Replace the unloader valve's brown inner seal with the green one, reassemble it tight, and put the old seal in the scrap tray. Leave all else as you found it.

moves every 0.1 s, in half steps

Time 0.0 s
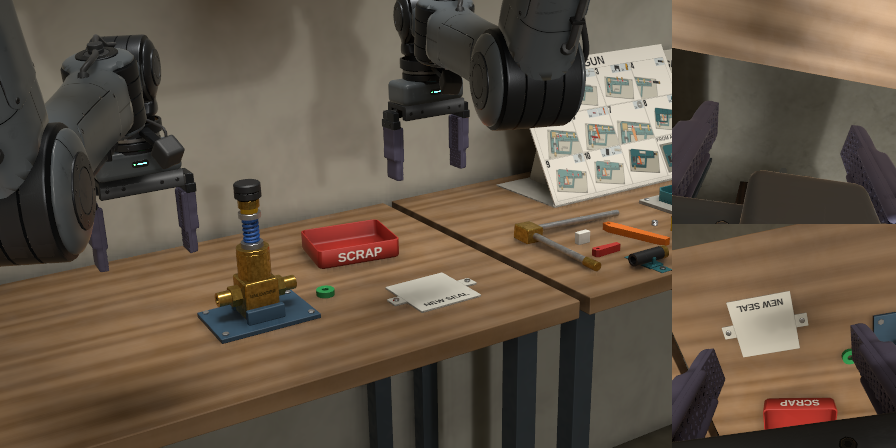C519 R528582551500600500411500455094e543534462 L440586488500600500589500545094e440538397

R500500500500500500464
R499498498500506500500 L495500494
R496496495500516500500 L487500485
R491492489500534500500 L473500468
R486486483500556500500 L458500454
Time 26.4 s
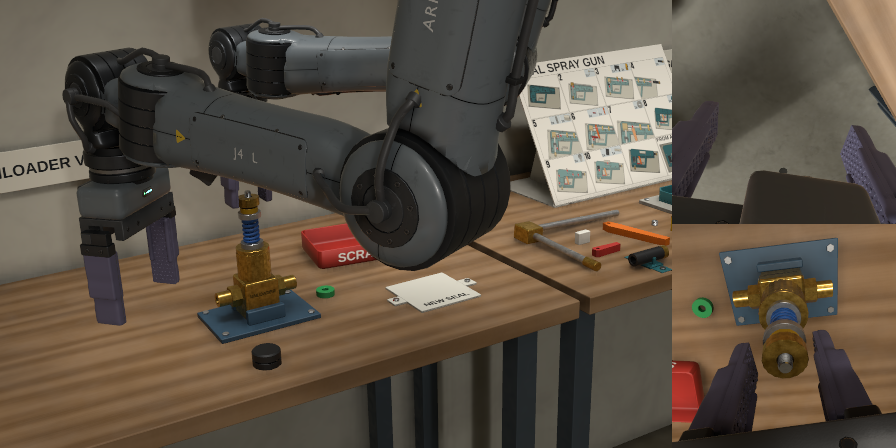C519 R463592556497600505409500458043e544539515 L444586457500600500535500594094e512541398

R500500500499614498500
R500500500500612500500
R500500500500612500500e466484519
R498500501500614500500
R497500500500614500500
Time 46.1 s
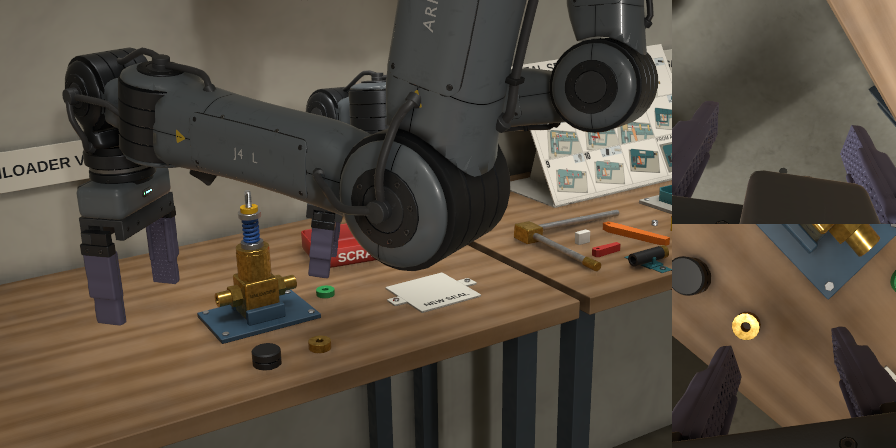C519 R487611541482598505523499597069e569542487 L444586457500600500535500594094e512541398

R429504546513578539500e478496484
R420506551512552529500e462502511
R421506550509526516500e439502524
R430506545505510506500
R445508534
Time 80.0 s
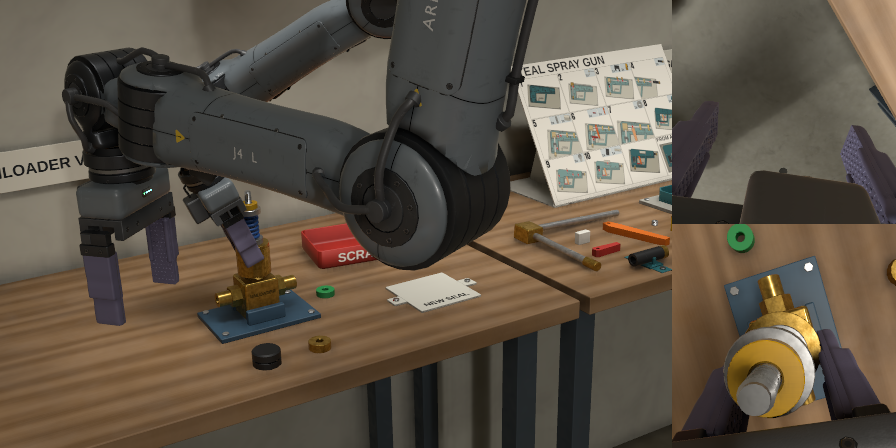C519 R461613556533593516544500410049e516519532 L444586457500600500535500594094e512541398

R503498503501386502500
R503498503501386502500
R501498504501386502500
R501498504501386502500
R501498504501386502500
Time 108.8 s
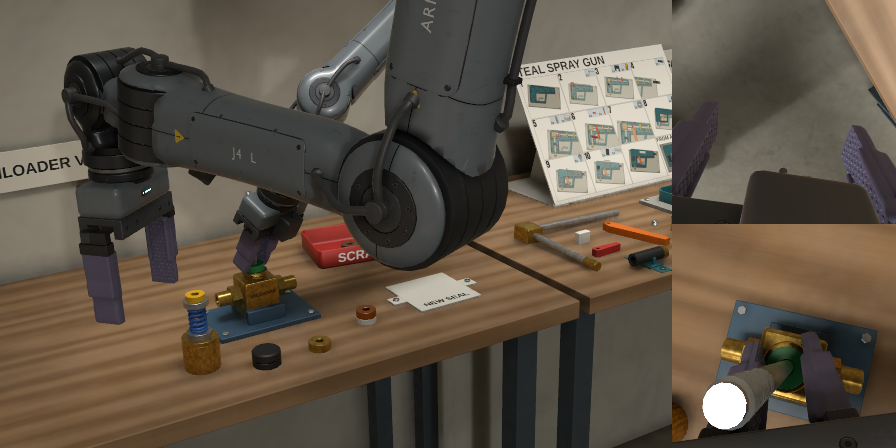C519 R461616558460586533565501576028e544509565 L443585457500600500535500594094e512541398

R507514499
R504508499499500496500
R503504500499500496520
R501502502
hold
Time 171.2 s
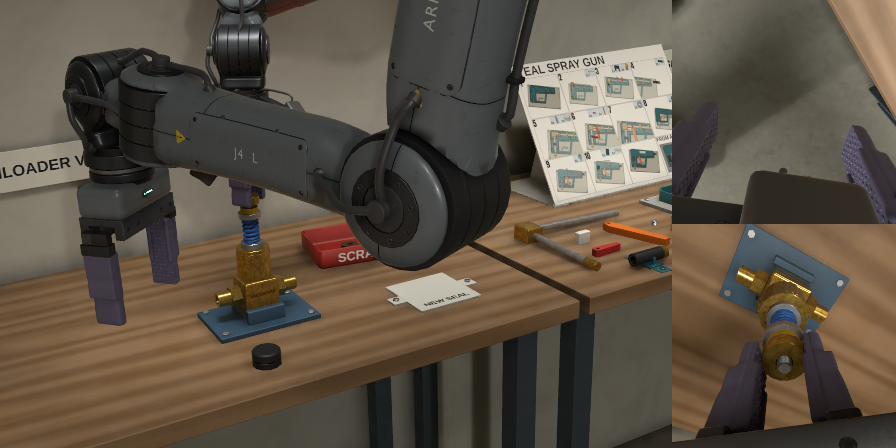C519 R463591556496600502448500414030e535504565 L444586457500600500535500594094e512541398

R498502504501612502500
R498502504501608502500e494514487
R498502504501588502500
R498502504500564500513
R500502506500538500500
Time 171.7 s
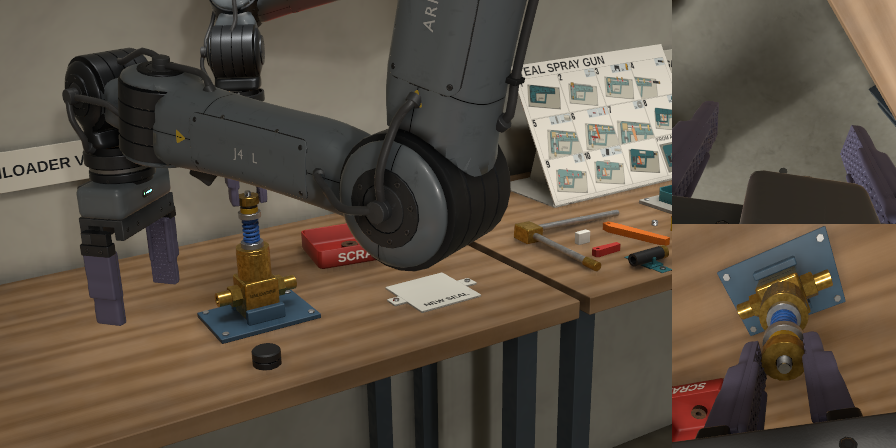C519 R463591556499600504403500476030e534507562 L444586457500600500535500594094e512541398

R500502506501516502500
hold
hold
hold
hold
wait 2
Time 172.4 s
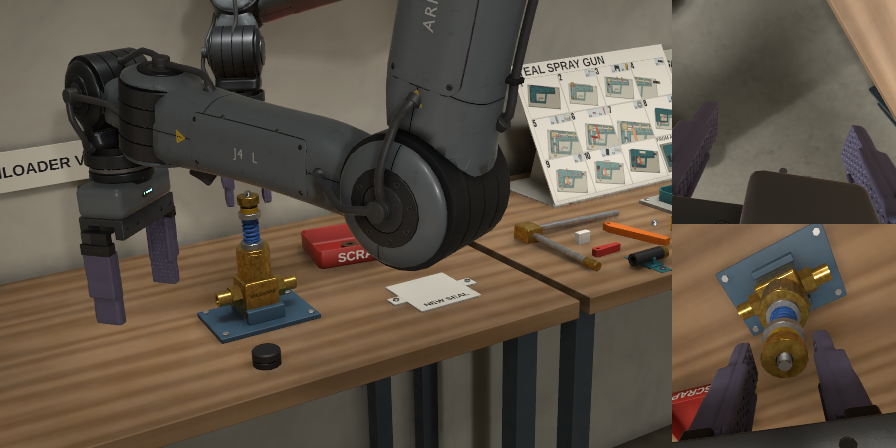C519 R463592556499600505402500480043e534508562 L444586457500600500535500594094e512541398

R500500500500478500500
R500500500500450500500
R500498500500424500500
R499498498500404500500
R500500500500394500500
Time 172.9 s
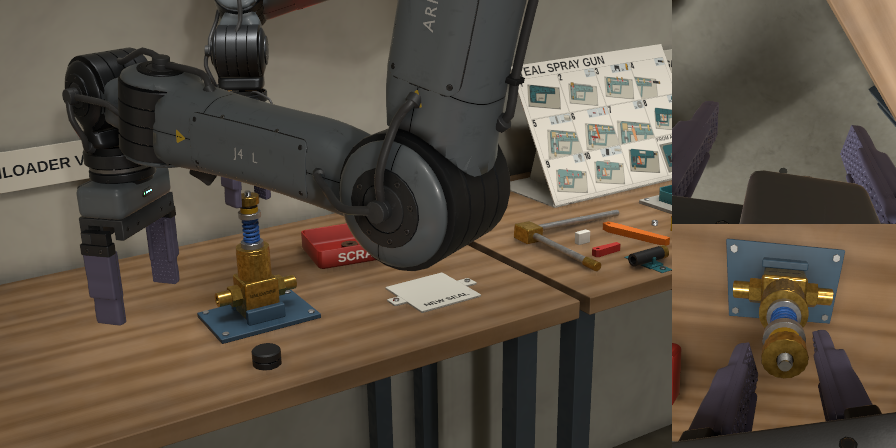C519 R462591556496600503434500425043e535506564 L444586457500600500535500594094e512541398

R500500500500392500500
R500500500500392500500
R500500500500392500500
R501500502500392500500e492474512
R500498500500392500500
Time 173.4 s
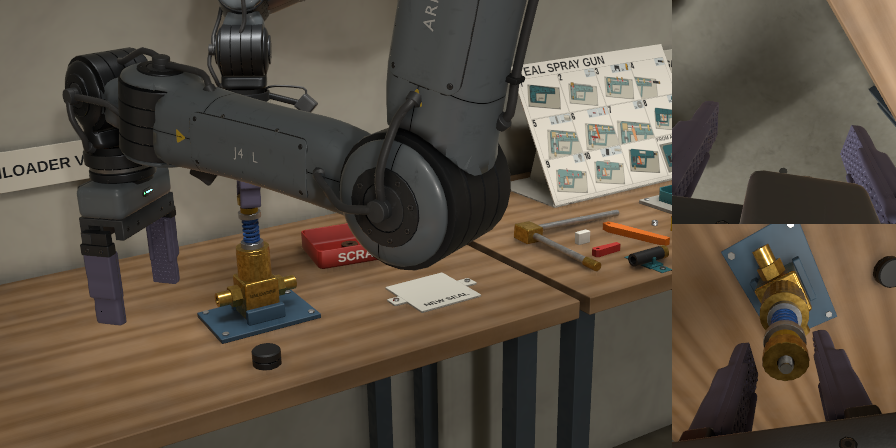C519 R463591556495600498529500404043e535500568 L444585457500600500535500594094e512541398

R498498501500392500500
R500500500500392500500
R500500500500392500500
R500500500500392500500
R500500500500392500500
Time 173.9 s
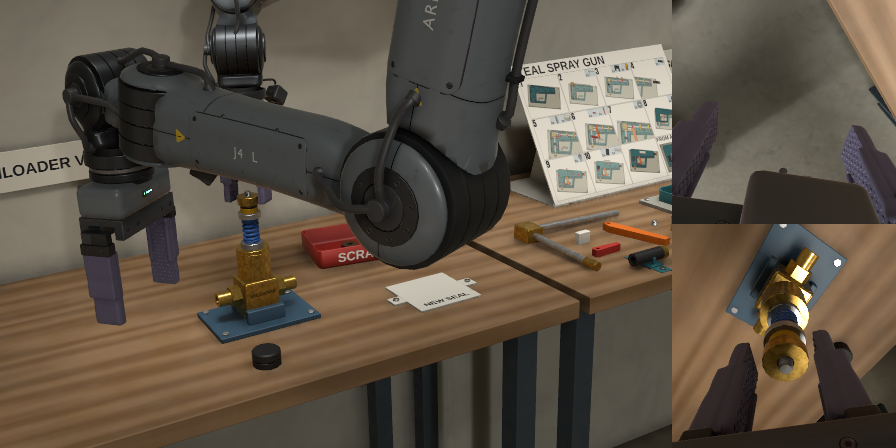C519 R463591556499600495597500475043e531495568 L444586457500600500535500594094e512541398

R500498500500394500500
R499498498500392500500
R500500500501392502500
R500500500500392500500
R500500500500392500500
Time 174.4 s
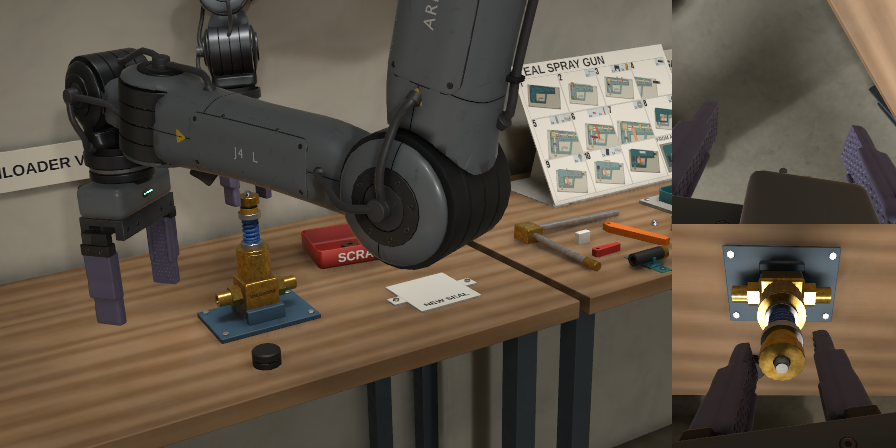C519 R463591556504600496572500570043e525490568 L444586457500600500535500594094e512541398

R499498498500394500500e482474500
R502500499500394500500
R500500500500392500500
R500500500500392500500
R498500501500392500500
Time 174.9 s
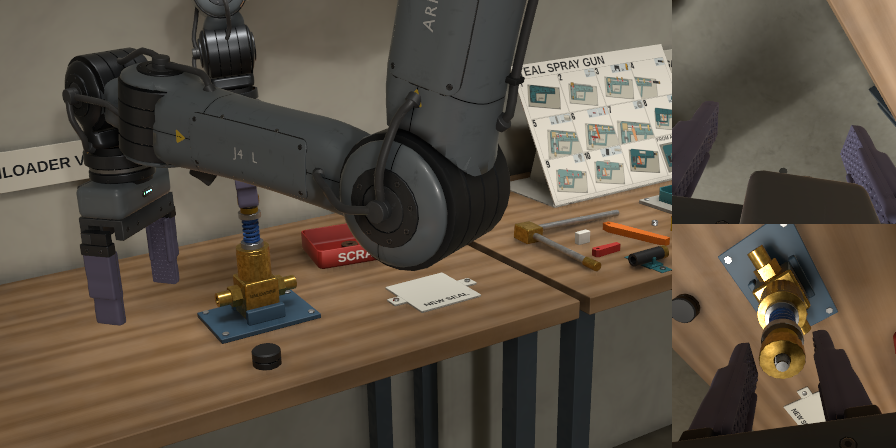C519 R463591556505600501478500598043e521484568 L444586457500600500535500594094e512541398

R500500500500392500500
R500500500500394500500
R500500500500396500500
R500500500500414500500
R500498500500440500460
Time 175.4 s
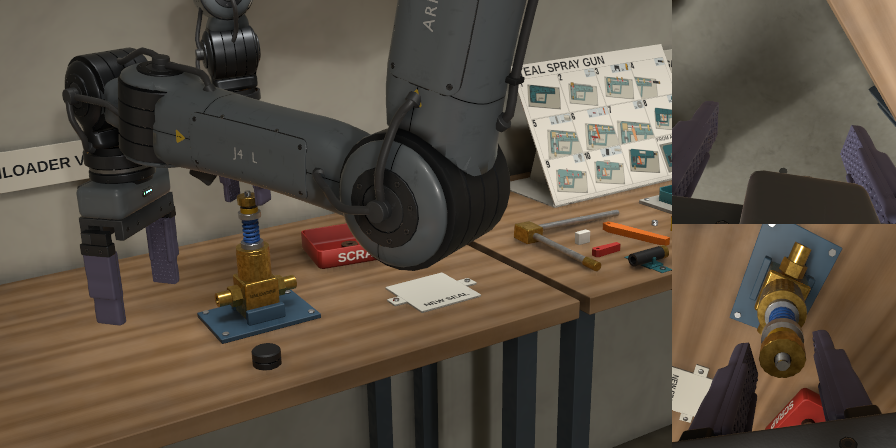C519 R463591556502600504410500543043e519479568 L444586457500600500535500594094e512541398

R501500502500466500460
R500500500500486500460
R500500500500498500461
hold
R499500498
R499500498500500500500
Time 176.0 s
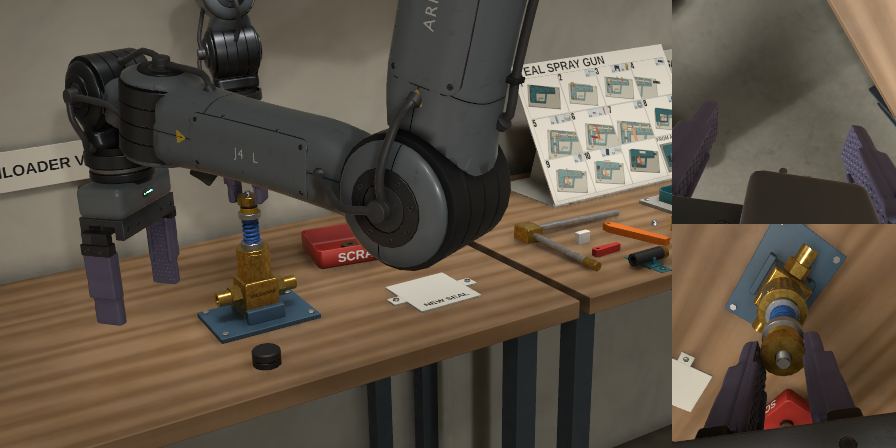C519 R463591556502600505406500534030e519478568 L444586457500600500535500594094e512541398

hold
hold
R500500500500522500500
R500500500500548500500
R498500501500576500500
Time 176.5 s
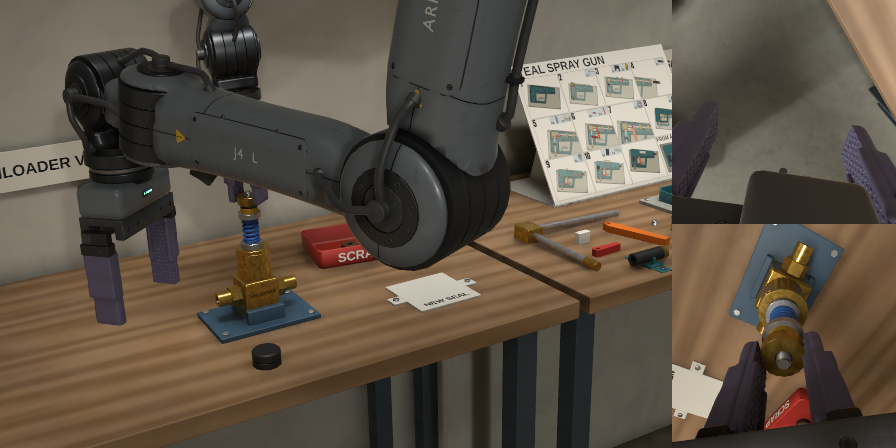C519 R463591556503600504413500549030e519479568 L444586457500600500535500594094e512541398

R497500500500598500500
R497500500500606500500
R497500500501608502500
R497500503501608502500
R497500503500608503500e510514502
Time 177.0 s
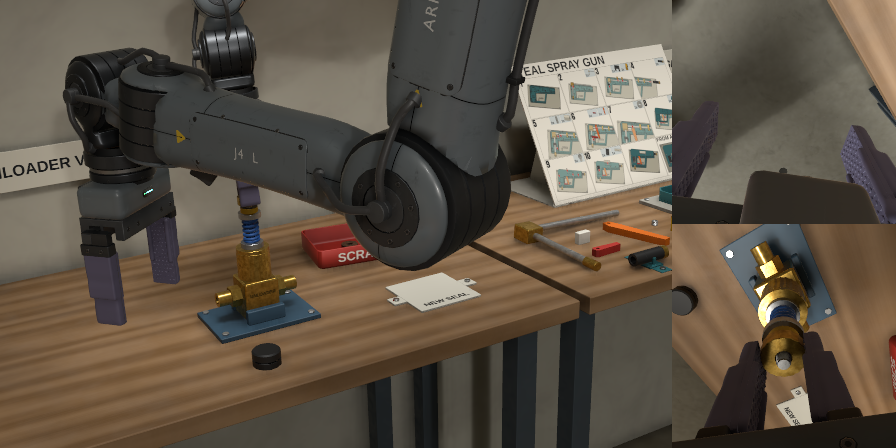C519 R463591556506600500492500600030e521485567 L444586457500600500535500594094e512541398

R497500503501608502500
R497500503501608502500
R498500504501608502500
R497500505501608502500
R497500505500608500500
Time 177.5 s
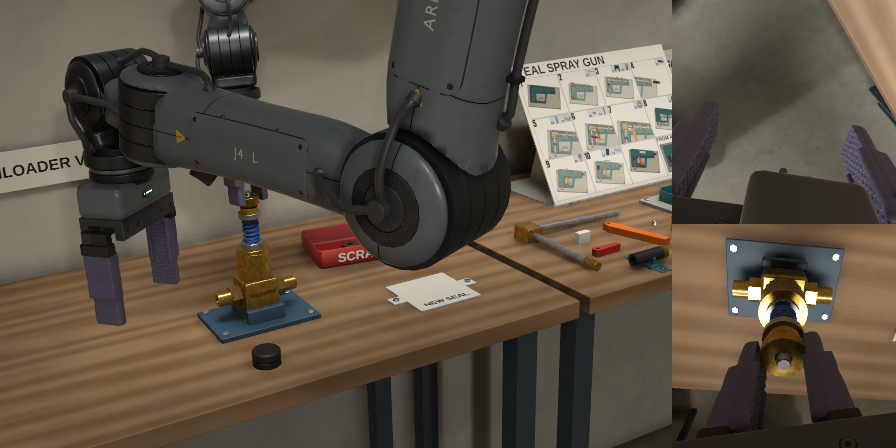C519 R463591556503600496581500559030e525490568 L444586457500600500535500594094e512541398

R497500505500610500500
R500500506503610500500
R500500506503608500500
R500500506500608500500
R501500507500608500500
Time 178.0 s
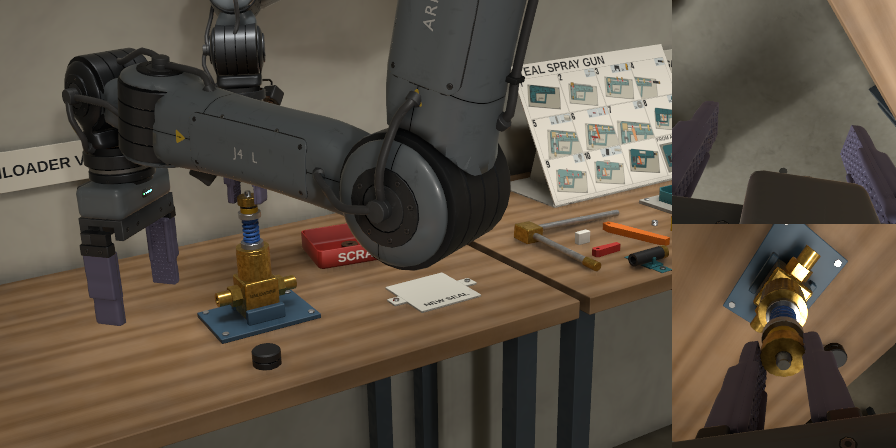C519 R462591556498600495592500462030e531496568 L444586457500600500535500594094e512541398

R502500506502608499500
R502500506502608499500e511514498
R502500506502608499500
R504500505502608499500
R504500505502608499500
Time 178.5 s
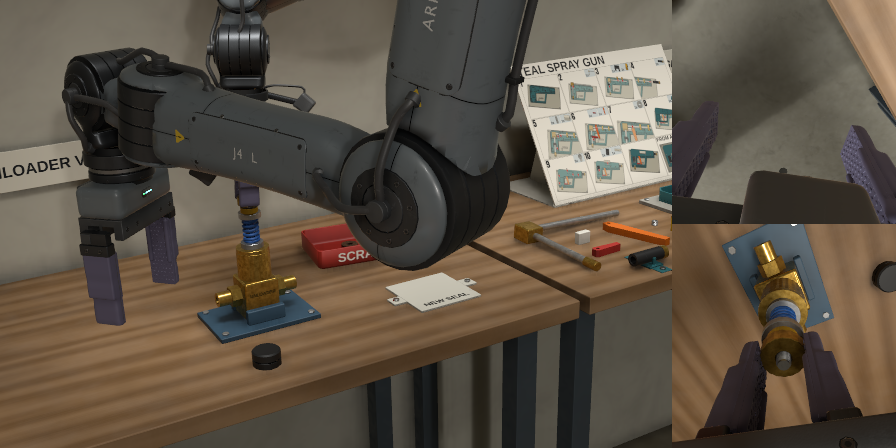C519 R462591556495600499516500401030e535501567 L444586457500600500535500594094e512541398

R503500503500608500500
R503500503500608500500
R504500502500608500500
R504500502500608500500
R503500500499604498500e491512487
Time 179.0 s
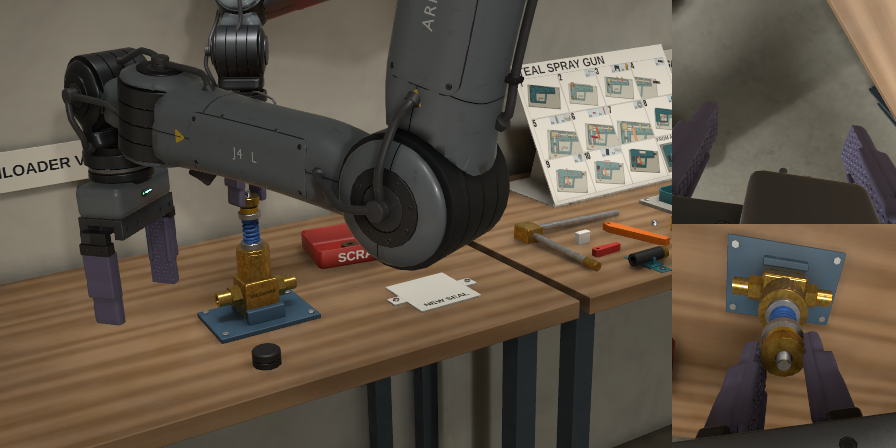C519 R462591556496600504424500435030e535506564 L444585457500600500535500594094e512541398

R503500500499586498500
R503500500500562500513
R503500500500534500500
R502500499500512500500
hold
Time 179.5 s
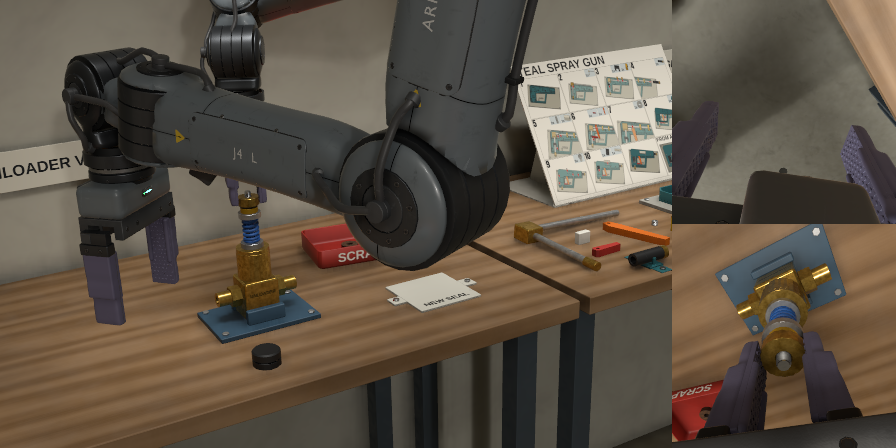C519 R462591556499600505402500479030e534508562 L444585457500600500535500594094e512541398

R502500499500500500500
hold
hold
hold
hold
R500500500500478500500
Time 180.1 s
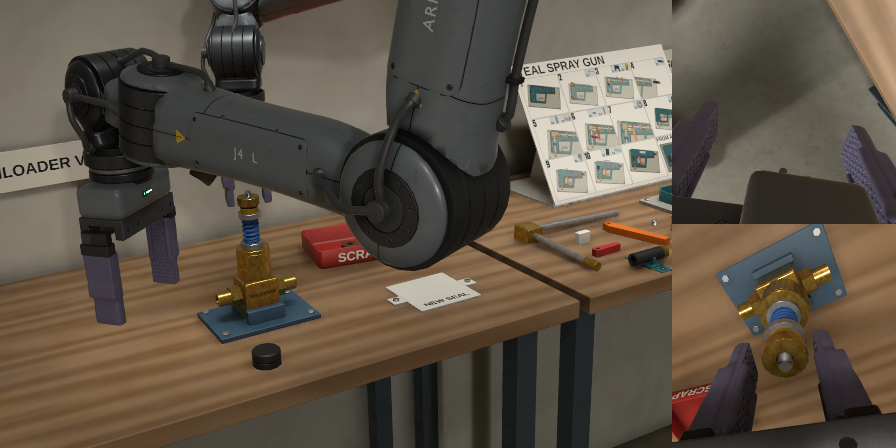C519 R463592556499600505403500478043e534508562 L444586457500600500535500594094e512541398

R500500500500452500500
R500500503500424500500
R498500501499402498500
R500498500500394500500
R500500500500392500500
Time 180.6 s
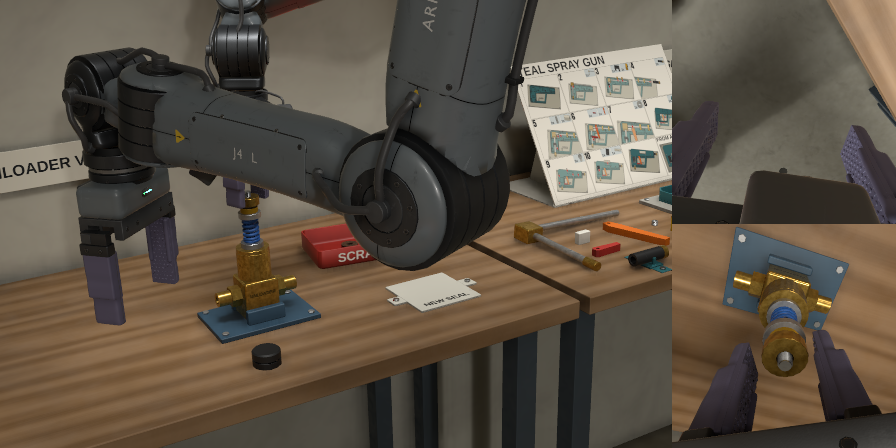C519 R463591556495600503450500413043e535505565 L444586457500600500535500594094e512541398

R501500502500392500500
R497500500500392500500
R500500500500392500500e492476512
R500500500500392500500
R500498500500392500500
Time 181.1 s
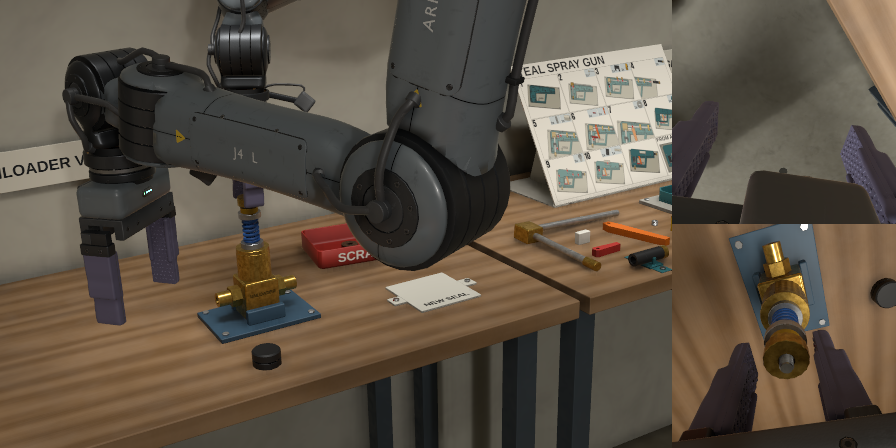C519 R463592556496600498548500412043e534499568 L444586457500600500535500594094e512541398

R500500500500392500500
R500500500500392500500
R500500500500394500500
R500500500500392500500
R500500500500392500500
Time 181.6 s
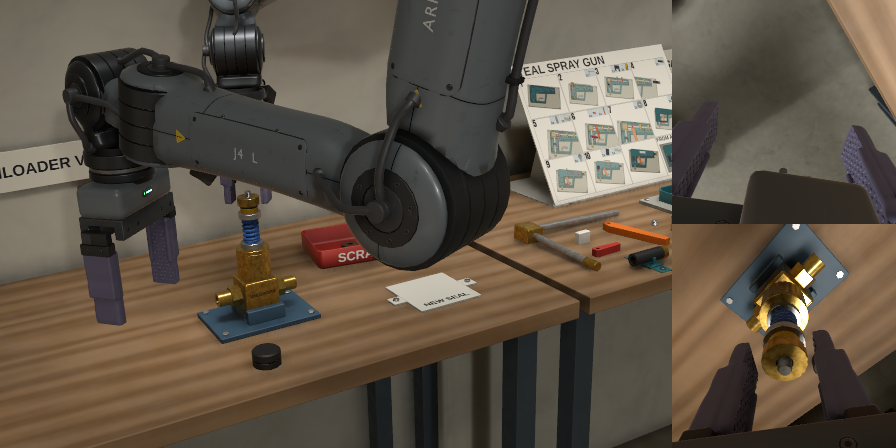C519 R463592556500600495600500495043e530494568 L444586457500600500535500594094e512541398

R500500500500392500500
R500500500500392500500
R500498500500394500500e477474498
R500498500500392500500
R500500500500392500500
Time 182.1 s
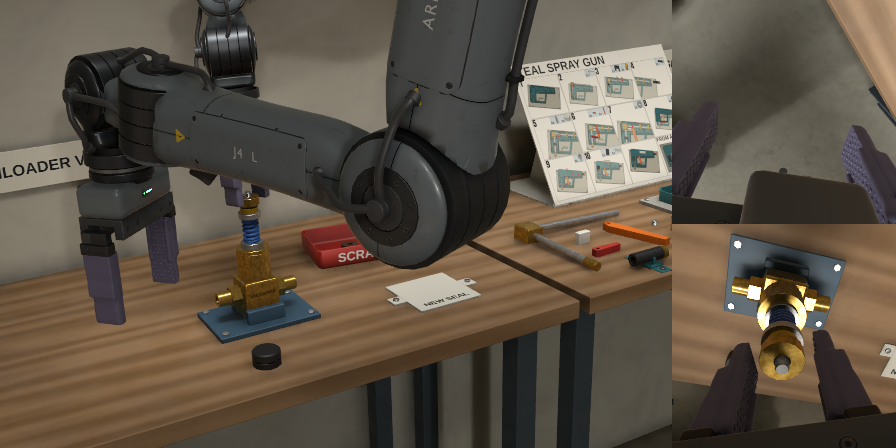C519 R463591557504600497556500583043e524488568 L444585457500600500535500594094e512541398

R500502500500392500500
R499500498500392500500
R500498500500392500500
R500500500500392500500
R500500500500394500500
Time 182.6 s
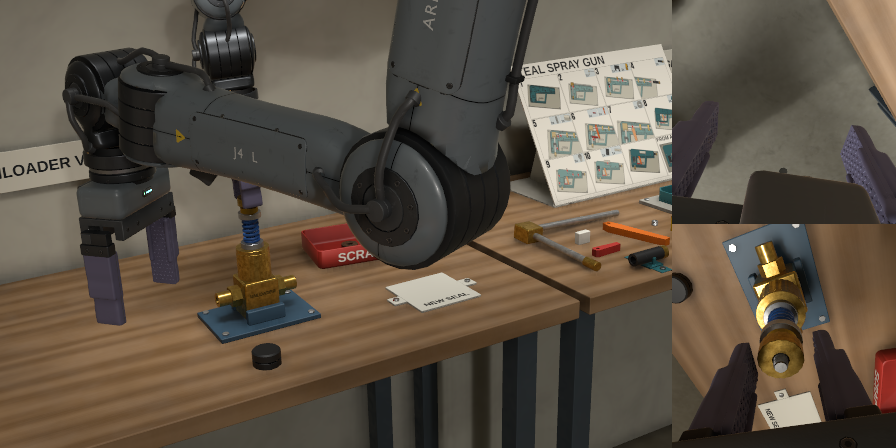C519 R463592556505600502459500591043e520484567 L444586457500600500535500594094e512541398

R500500500500392500500
R500500500500396500500
R500500500500416500500
R500500500500440500460
R500500500500466500460
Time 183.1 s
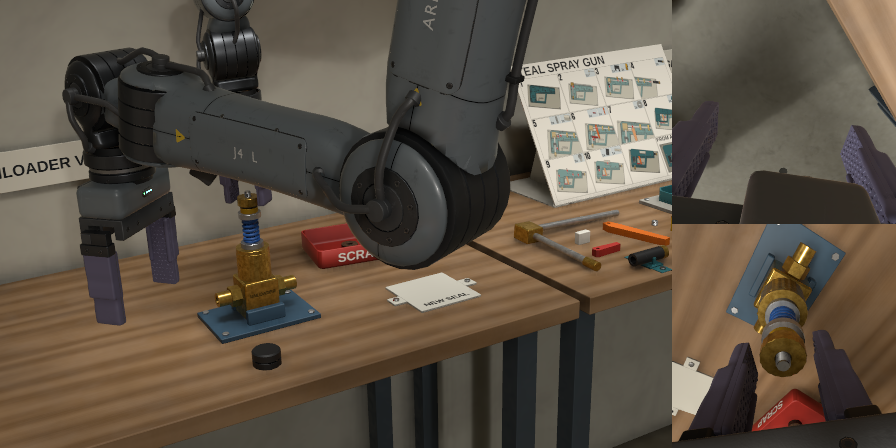C519 R463592556502600505407500537043e519479568 L444586457500600500535500594094e512541398

R498498501500486500460
R500500500500496500460
hold
hold
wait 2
R498500501500524500500
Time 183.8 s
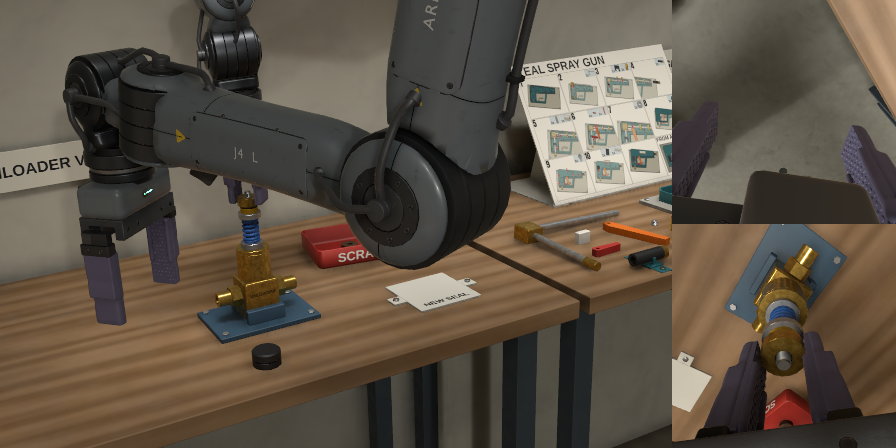C519 R463591556502600505407500536030e519478568 L444586457500600500535500594094e512541398

R498500501500550500500
R497500500498576501500
R497500500500596500500
R497500500501606502500
R496500501501610502500e507516499
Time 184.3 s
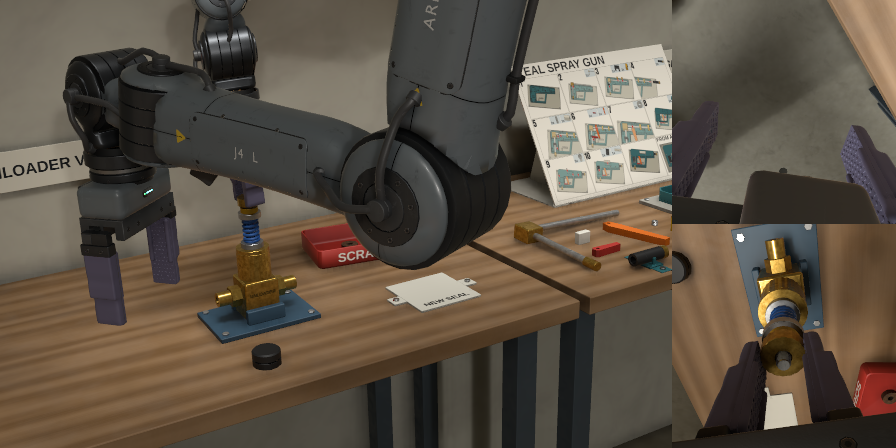C519 R463592556505600502462500592030e520483568 L444586457500600500535500594094e512541398

R496500501501610502500
R496500501501610502500
R495500504501610502500
R495500504501610502500
R497500505501610502500
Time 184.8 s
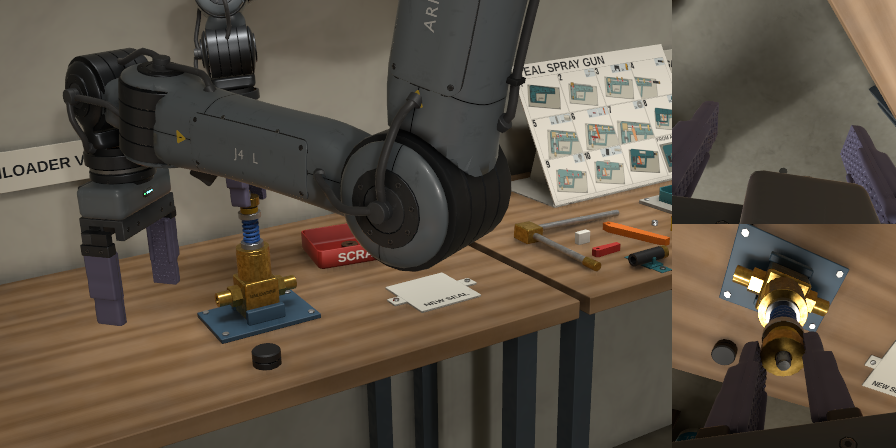C519 R463592556505600496559500581030e523488568 L444586457500600500535500594094e512541398

R497500505501610502500
R497500505501608502500
R498500507503608500500
R498500507503610500500
R498500507503610500500
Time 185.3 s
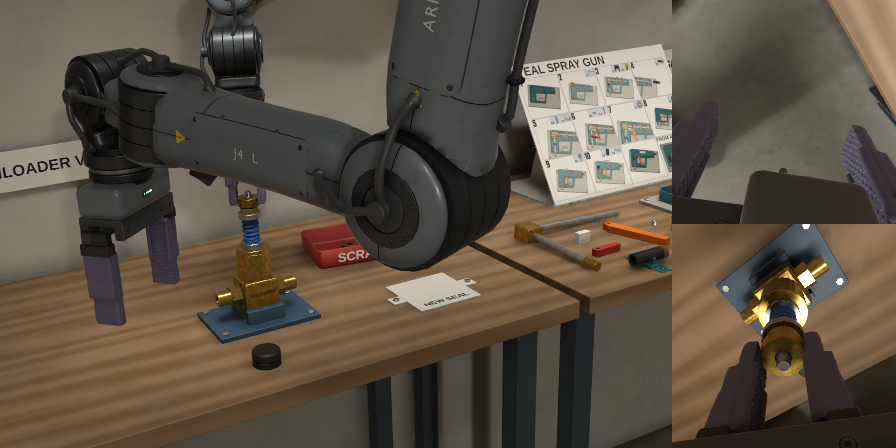C519 R462592555500600495600500492030e529494568 L444586457500600500535500594094e512541398

R499500508502610499500
R501500507500610500500e518512503
R501500507503610500500
R502500506502610499500
R502500506500610500500
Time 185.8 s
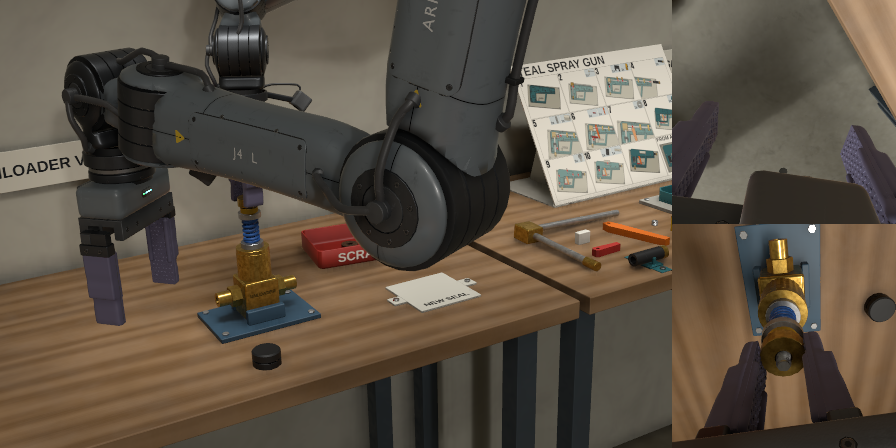C519 R462592556495600497545500411030e533498568 L444586457500600500535500594094e512541398

R502500506500608500500
R504500505502608499500
R504500505502610499500
R504500505500610500500
R504500502500608500500
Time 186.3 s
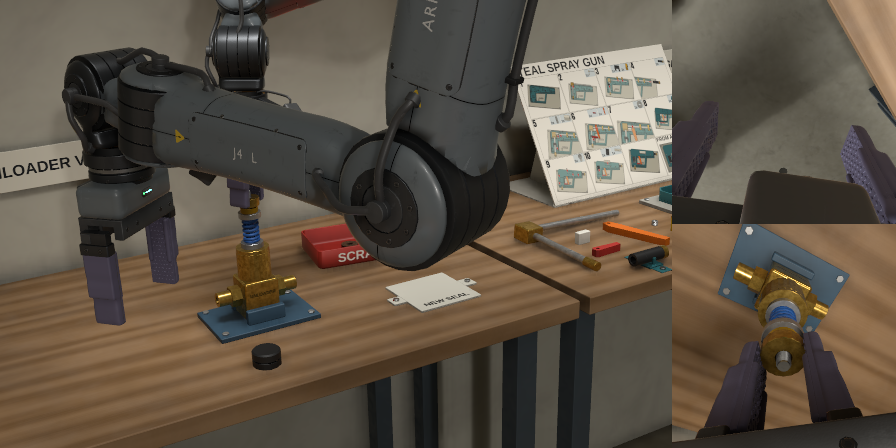C519 R462592556495600503447500415030e535504565 L444585457500600500535500594094e512541398

R504500502500608500500
R503500500500604500500
R503500500500586500500e494508490
R503500500500562500513
R503500500500536500500
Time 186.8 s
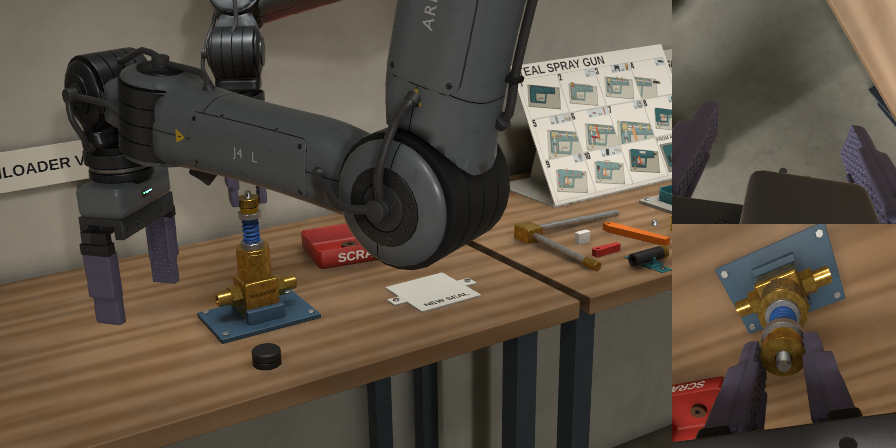C519 R462592556499600505403500477030e534508562 L444585457500600500535500594094e512541398

R502500499499514498500
hold
hold
hold
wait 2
R500500500501478502500
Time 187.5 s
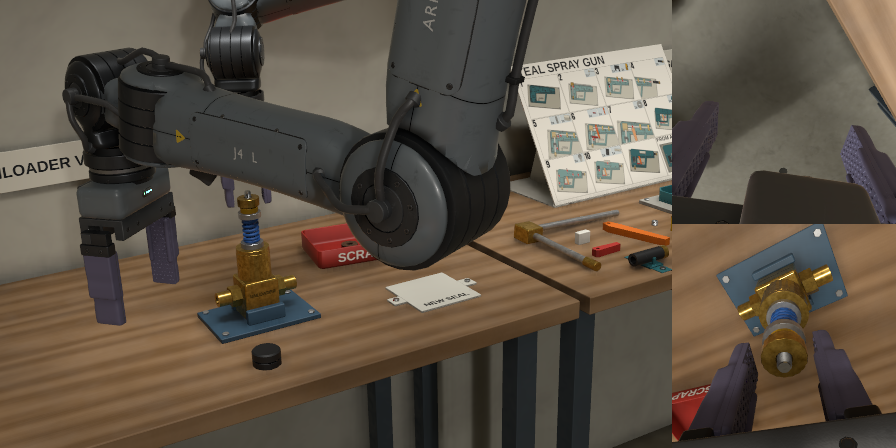C519 R462592556499600505403500477043e534508561 L444586457500600500535500594094e512541398

R500500500501452502500
R501500502500424500500
R498500501500404500500
R498500501500394500500
R500500500499392498500
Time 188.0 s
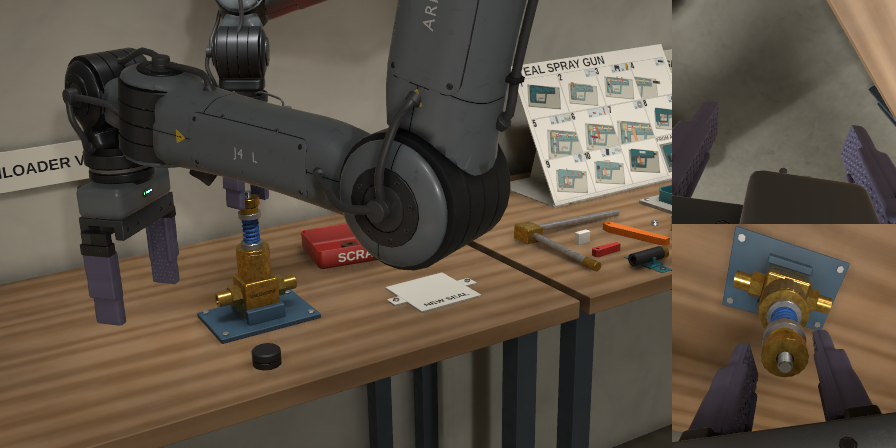C519 R463592556496600503450500413043e535505565 L444586457500600500535500594094e512541398

R501500502499392498500
R500498500500392500500
R502500499500392500500
R500500500500392500500e491476511
R500500500500392500500
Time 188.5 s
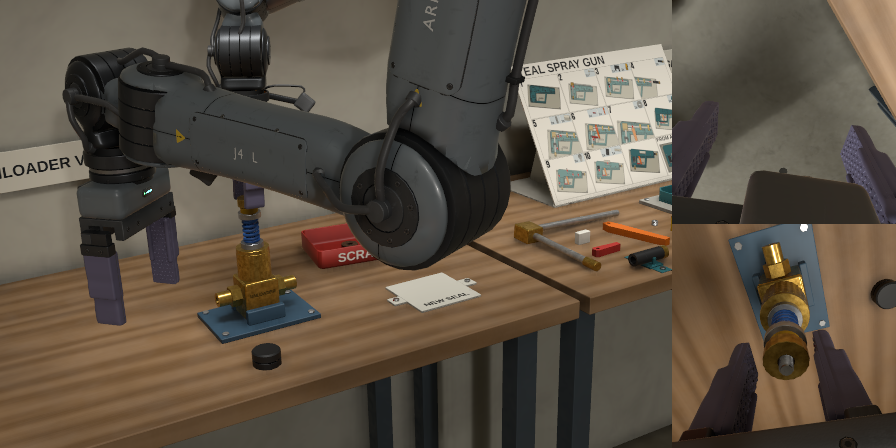C519 R463592556496600498548500412043e534500568 L444586457500600500535500594094e512541398

R500498500500392500500
R500500500500392500500
R500500500500392500500
R500500500500392500500
R500500500500392500500
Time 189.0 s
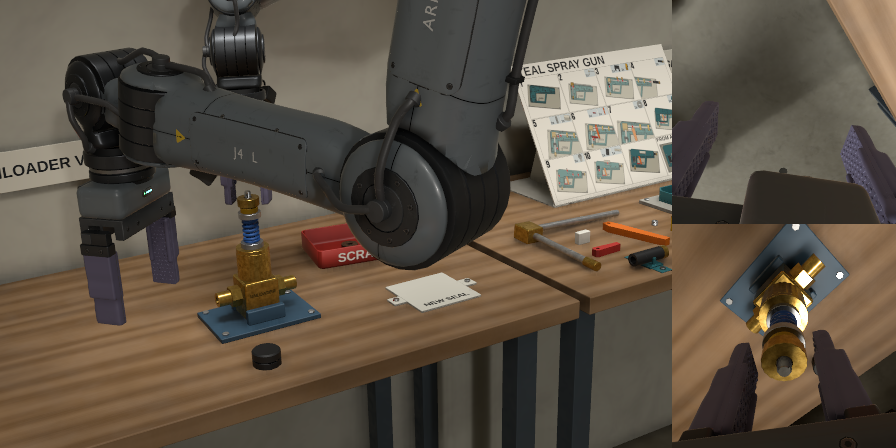C519 R463592556500600495600500495043e530494568 L444586457500600500535500594094e512541398

R500500500500392500500
R500500500500394500500
R500500500500394500500
R498500501500392500500e477474498
R499498498500392500500
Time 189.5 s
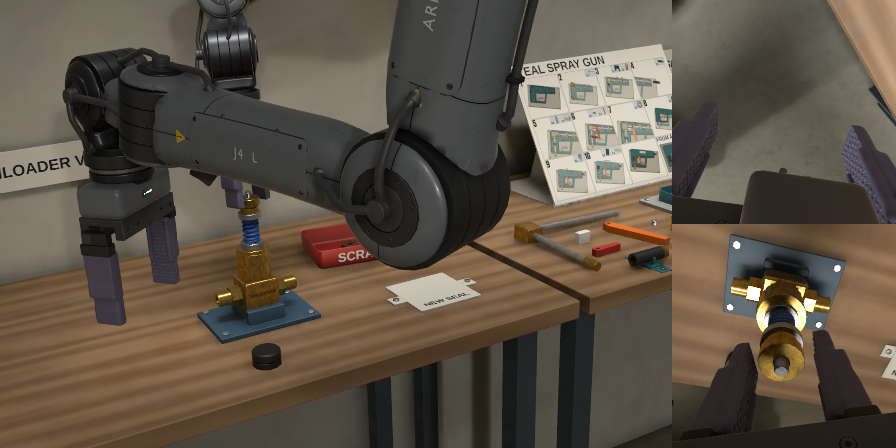C519 R463592557504600497556500583043e524489568 L444586457500600500535500594094e512541398

R499498498500392500500
R500500500500392500500
R501500502500392500500
R500500500500392500500
R500500500500392500500
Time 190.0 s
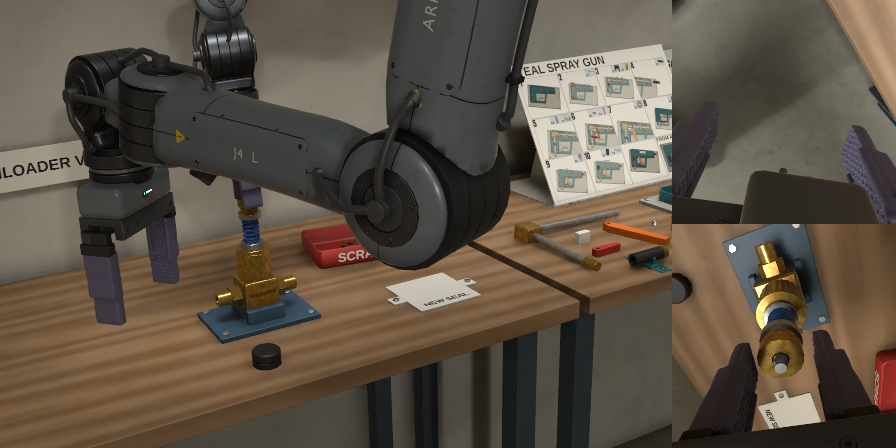C519 R463592556504600502459500591043e520484568 L444586457500600500535500594094e512541398

R499500498500392500500
R500500500500396500500
R500500500500416500500
R501500502500440500460
R500500500500466500460
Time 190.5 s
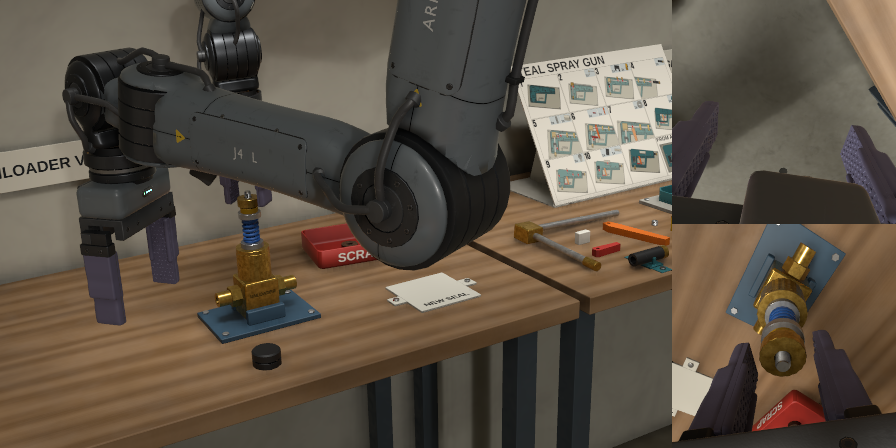C519 R463592556502600505407500536043e519479568 L444586457500600500535500594094e512541398

R500500500500488500460
R500500500
R500500500500500500500
R497500500500500500469
hold
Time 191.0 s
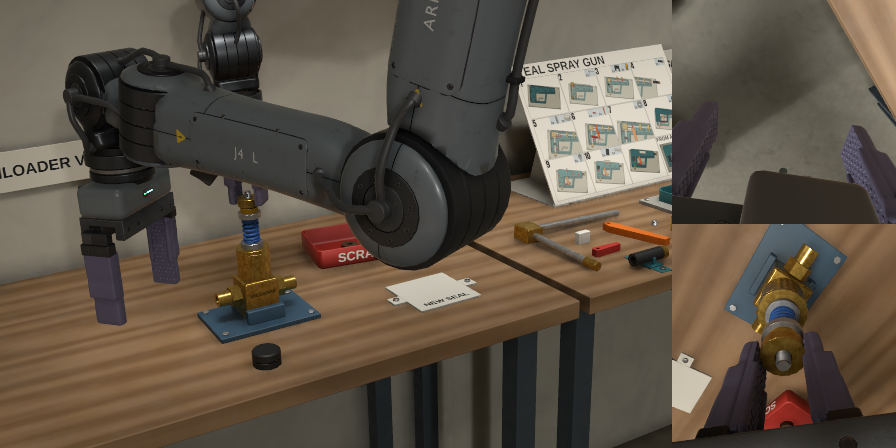C519 R463592557502600505406500534030e519478568 L444586457500600500535500594094e512541398

hold
hold
R497500500500522500500
R497500500500548500500
R497500500500576500500
R497500500500598500500
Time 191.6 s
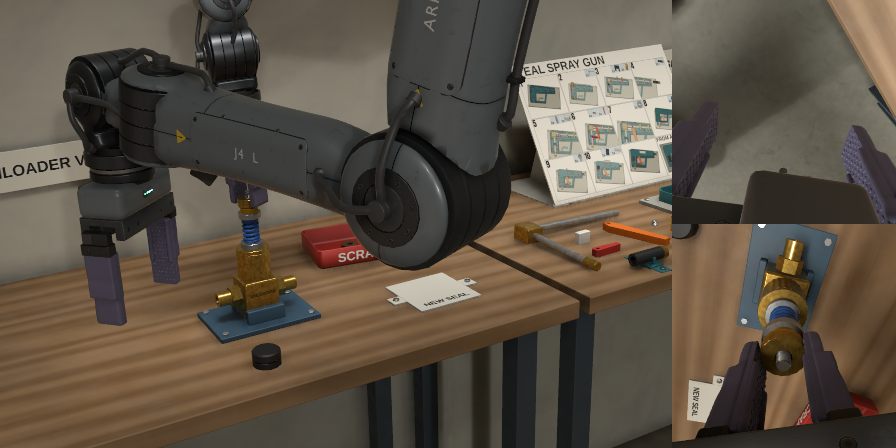C519 R463592556504600504428500570030e519481568 L444586457500600500535500594094e512541398

R497500500500608500500
R496500501501610502500
R496500501501610502500
R494500502501612502500e510516499
R495500504501612502500
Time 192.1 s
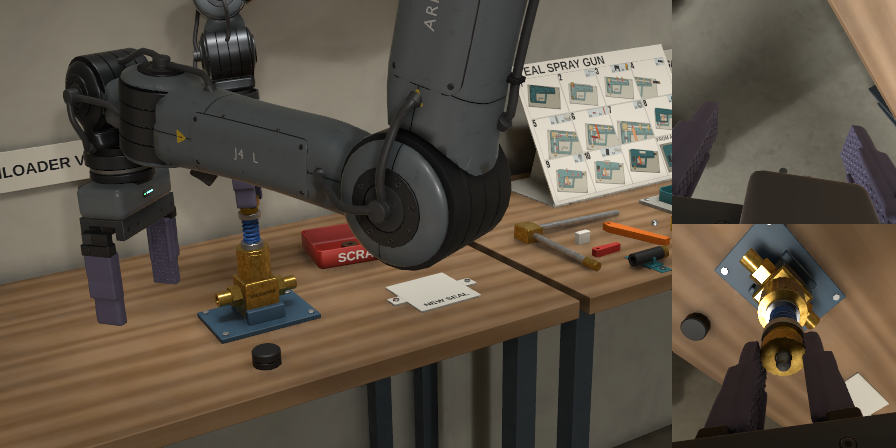C519 R463592556506600499522500598030e522486567 L444586457500600500535500594094e512541398

R495500504501610502500
R494500505501610502500
R495500507501610502500
R495500507501610502500
R497500508501610502500
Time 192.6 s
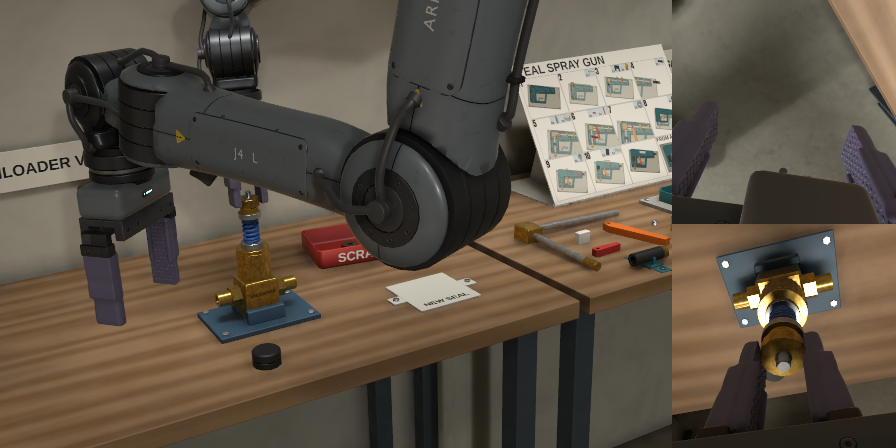C519 R463592555502600495594500533030e526492568 L444586457500600500535500594094e512541398

R498500507503612500500
R499500508503612500500
R499500508503610500500
R501500507502610499500e518512503
R502500509500610500500
